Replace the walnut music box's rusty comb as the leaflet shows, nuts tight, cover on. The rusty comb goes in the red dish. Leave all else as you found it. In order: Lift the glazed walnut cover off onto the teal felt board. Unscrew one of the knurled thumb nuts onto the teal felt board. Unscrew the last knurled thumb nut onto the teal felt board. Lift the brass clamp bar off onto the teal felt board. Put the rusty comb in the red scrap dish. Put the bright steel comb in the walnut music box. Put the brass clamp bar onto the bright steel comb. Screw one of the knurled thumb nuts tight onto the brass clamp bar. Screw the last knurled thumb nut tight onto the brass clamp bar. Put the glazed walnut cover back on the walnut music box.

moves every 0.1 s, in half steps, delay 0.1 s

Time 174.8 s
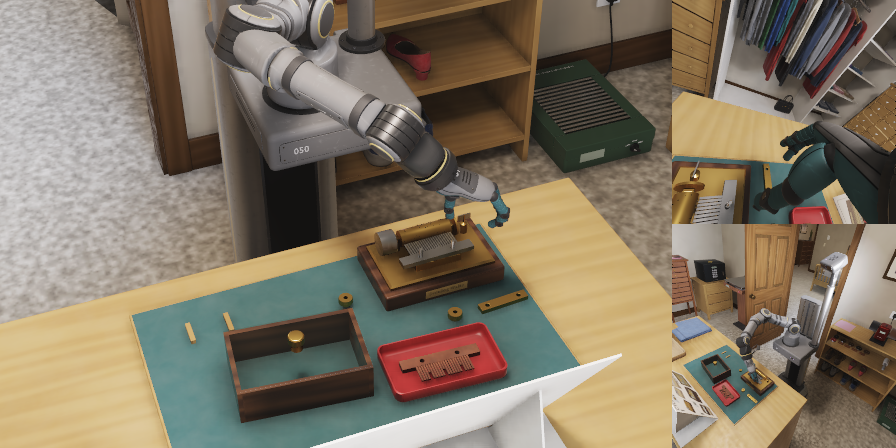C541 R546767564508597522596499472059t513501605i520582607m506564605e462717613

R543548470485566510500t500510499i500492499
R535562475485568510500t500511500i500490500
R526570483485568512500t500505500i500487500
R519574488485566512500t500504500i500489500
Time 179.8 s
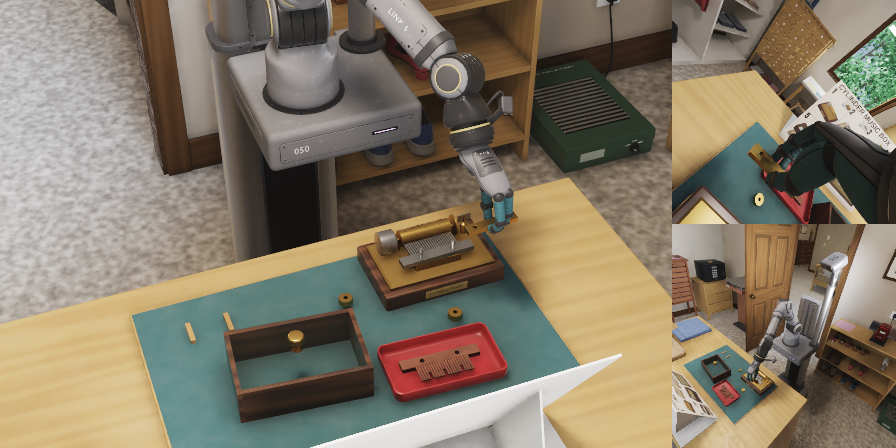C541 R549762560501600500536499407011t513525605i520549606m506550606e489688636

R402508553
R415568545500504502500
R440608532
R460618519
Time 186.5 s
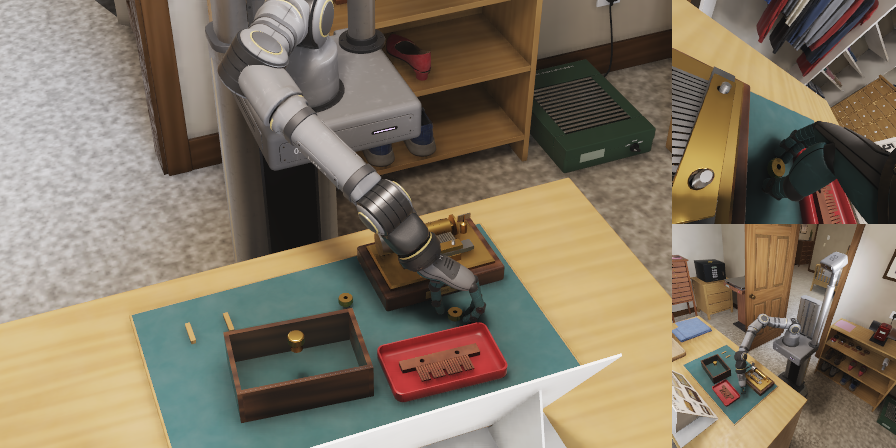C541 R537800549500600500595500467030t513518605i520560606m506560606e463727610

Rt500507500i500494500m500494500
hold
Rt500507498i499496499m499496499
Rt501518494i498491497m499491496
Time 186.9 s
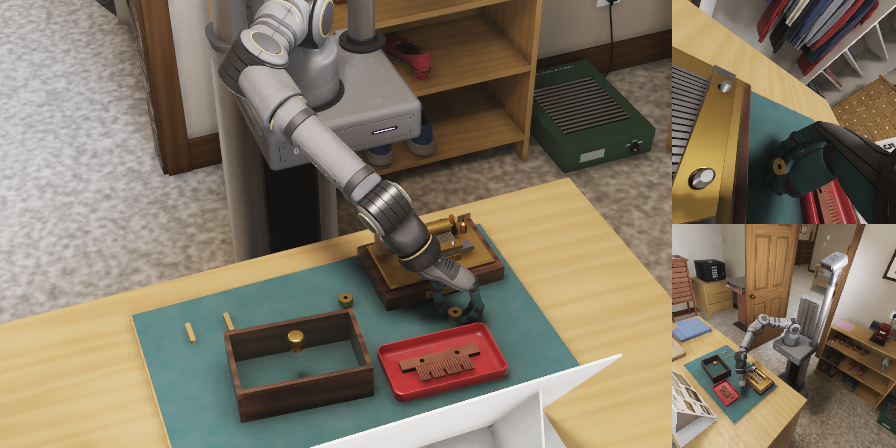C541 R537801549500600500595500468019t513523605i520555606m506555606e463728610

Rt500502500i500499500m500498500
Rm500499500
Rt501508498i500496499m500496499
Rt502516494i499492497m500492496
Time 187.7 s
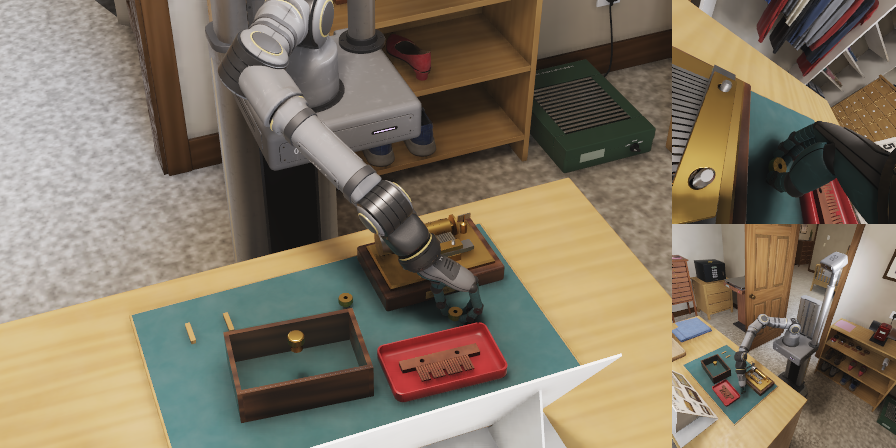C541 R537801549500600500595500467015t513526604i520553605m506554605e463728610

R500474500500496500500t501513496i499494498m499494498e494496503
R500452502500484500500t502517494i499492498m499492497e494496503
R500432502500470500500e498502500
R499422506500452500500t501515495
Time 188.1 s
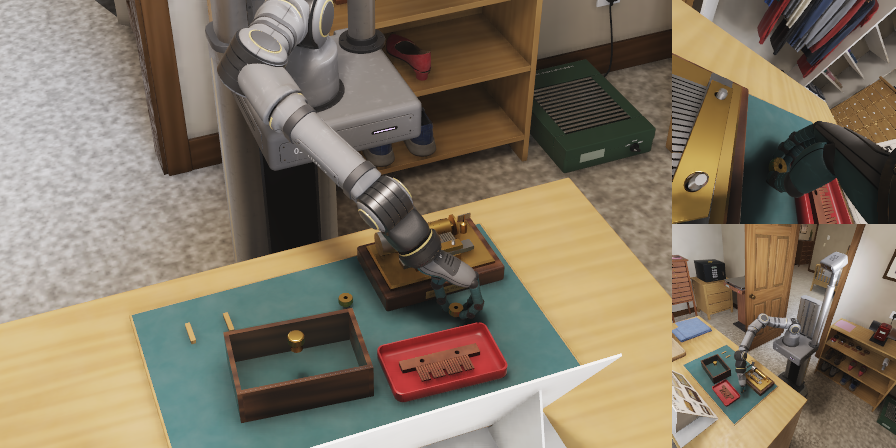C541 R538797549500600500595500470014t513526604i520553605m505554605e462727610

R499418510500436500500t501513496
R500420518502426500500t501512497i498493498m500493498
R501424526502420500500t501510497i498494498m501494498
R501430538502420500500t501509497i499495498m501495498
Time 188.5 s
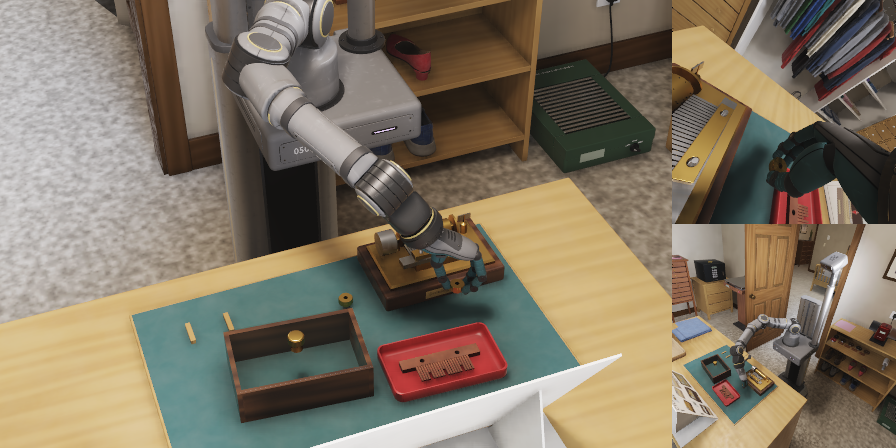C541 R538785550500600500600500499014t513526604i520553605m505553605e465728609

R500440550502418500500t500508498i499496499m500496499
R500456561500418500500t500506498i500497499m500497499
R501472570500418500500t500507498
R502494576502418500500
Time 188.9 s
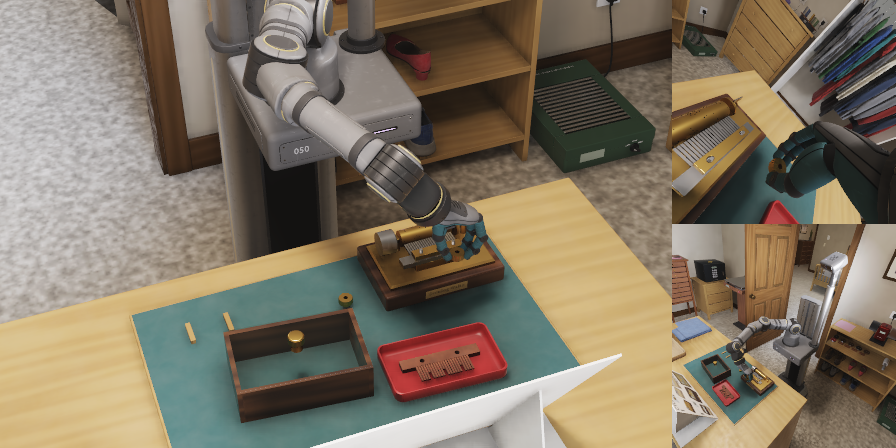C541 R538776557500600500591500541015t513525604i520553605m505554605e472728608

R502512576502422500500t501508498
R500528566502438500500t501509498i499496499m500496498e506514497
R500538550500458500500t501510497m500495498e496518497
R498530533
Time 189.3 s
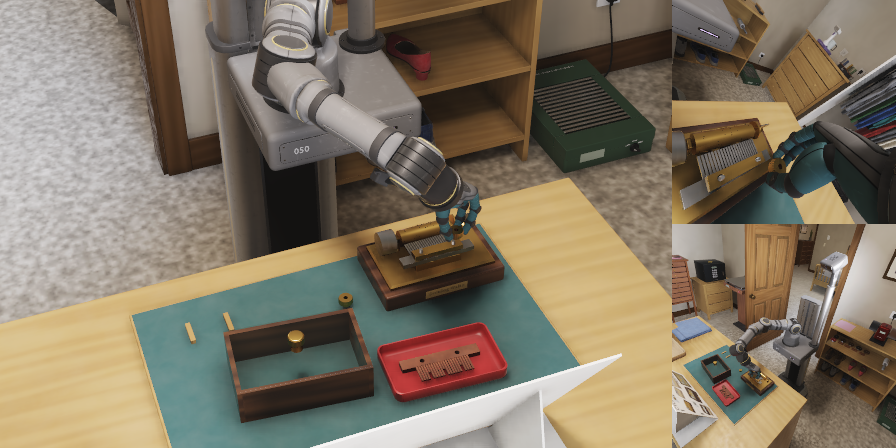C541 R538777569500600500565500576015t513526604i520553605m506554605e474730608

R498520516
Rt501509498
R500502502502498500500
hold
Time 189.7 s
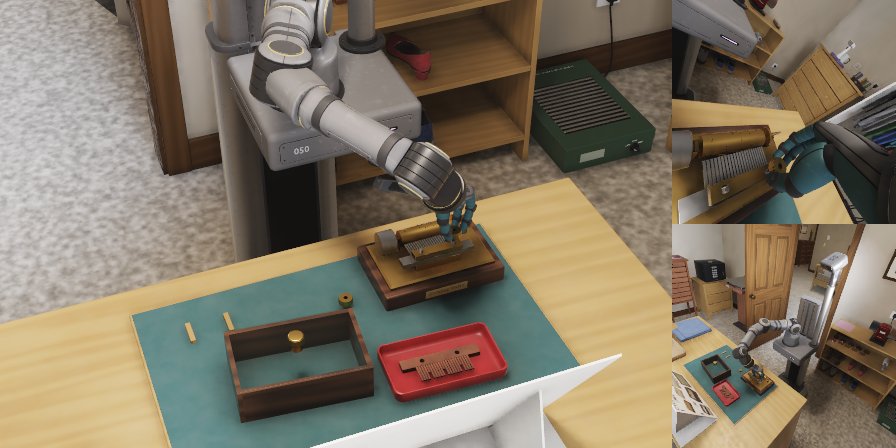C541 R538780572500600500560500580015t513526604i520553605m506554605e473731608

hold
Rt501508498m500496499
Rt501506498i499497499m500497499
R496502501
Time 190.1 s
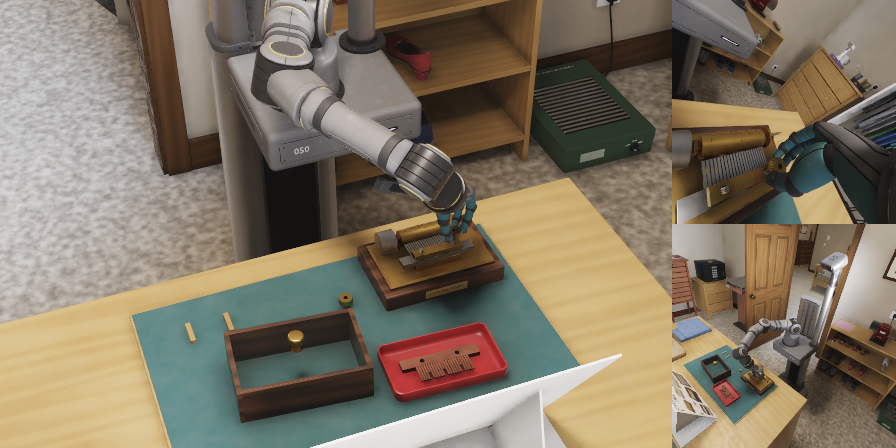C541 R538780572500600501559499581015t513526604i520553605m506554605e474731608

R494504499t501505499
R494506499t501506499
R496508499t501510497i500495499m499495498
R498510500
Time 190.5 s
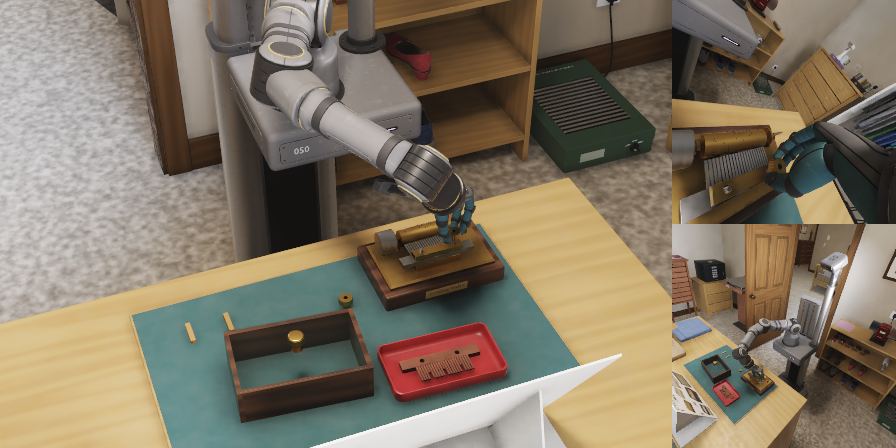C541 R538781572500600501559499580016t513525604i520553605m506554605e473731608

R500510500i499496499
Rt500508498i499496499
Rt500507499m500496499
Rt500507498
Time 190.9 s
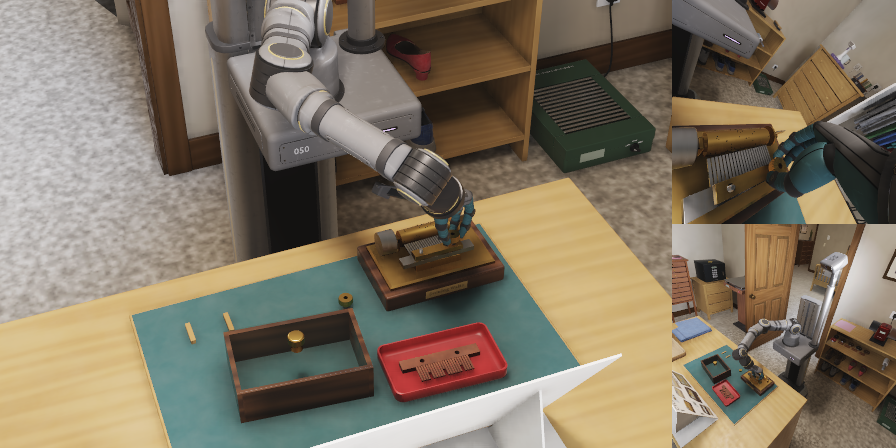C541 R537782572500600501559499580015t513526604i520553605m505554605e473732608

hold
Rt500506498i499497499m500498499
Rt500504499i499498499
hold
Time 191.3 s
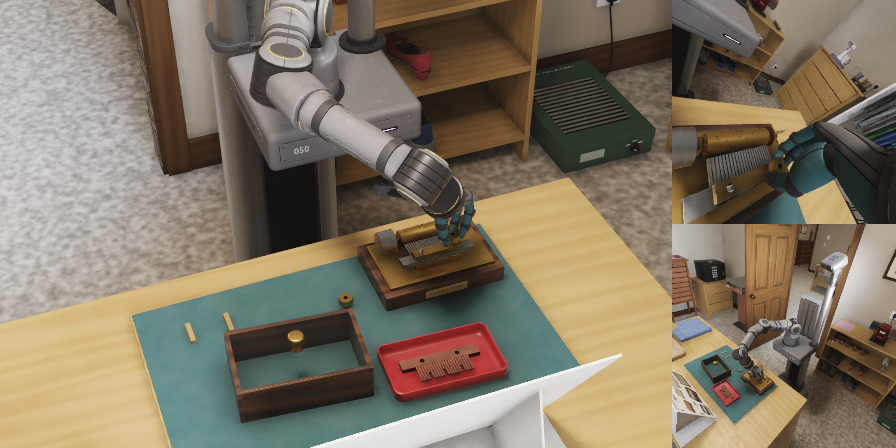C541 R537782572500600501559499580015t513526604i520553605m505554605e473732608

R500496500t500508498i500496499m500497499
R500492500t500512496i499494498m500495498
R500488500t501514496i499493498m500494498
R500486500
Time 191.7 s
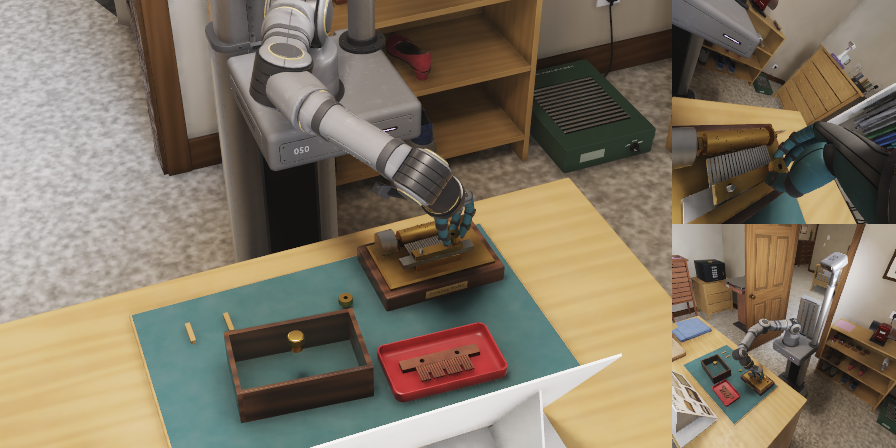C541 R538782572500600501559499580015t513526604i520553605m505554605e473732608

R498488500
Rt501512496
Rt501511497i499494499
Rt501510497i499495499
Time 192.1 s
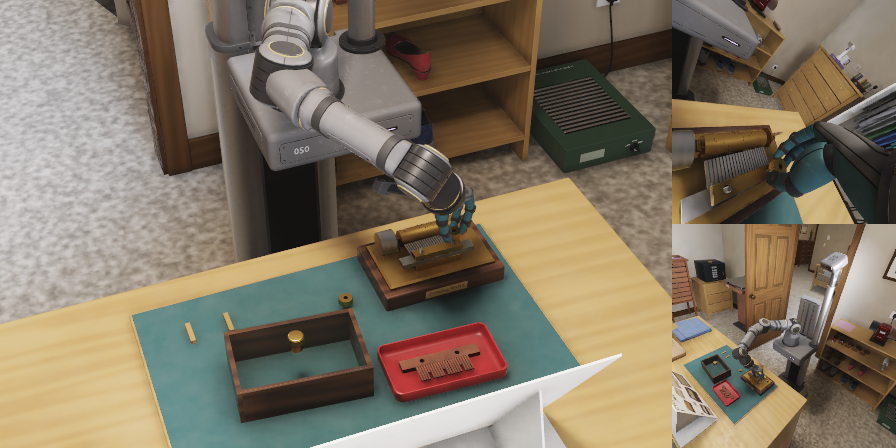C541 R538780572500600501559499580014t513526604i520553605m505554605e473731608

Rm500495498
Rt501508498i499496499
Rt500506499m500497499
R500502500502502498500t500505499i500497499
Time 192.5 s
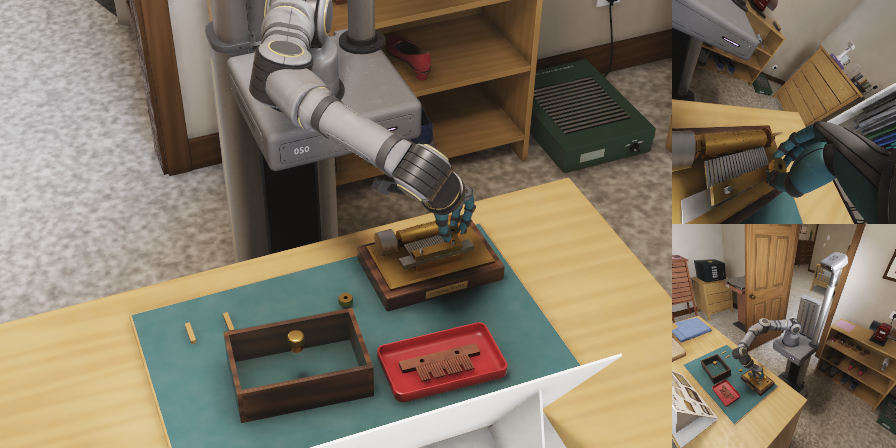C541 R537780572500600501559499580015t513526604i520553605m505554605e473731608

R500504500
R500508498t500504498i500498499m501498499
R500508498t500503499m501499500
Ri500499500
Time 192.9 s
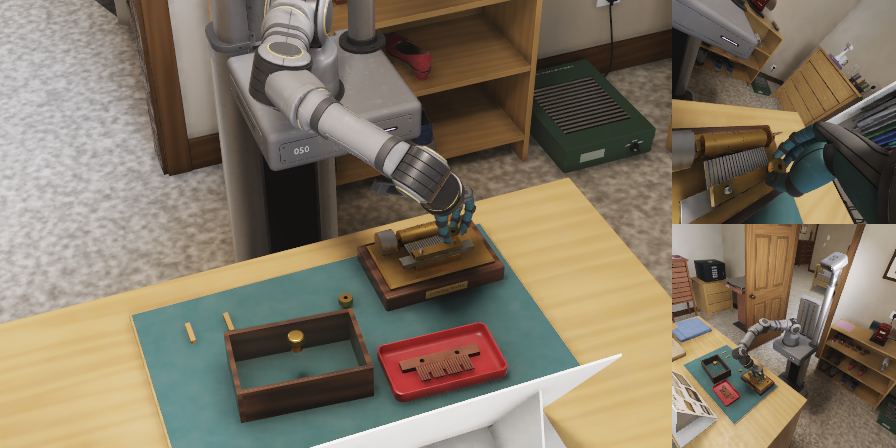C541 R538781572501600502560498580016t512525604i520553605m505554605e473731608

R502504500t501507498i499497499m500497499
Rt501512497i499495499m499494498
R500500502t501514496i499493498m499493497
R498500502
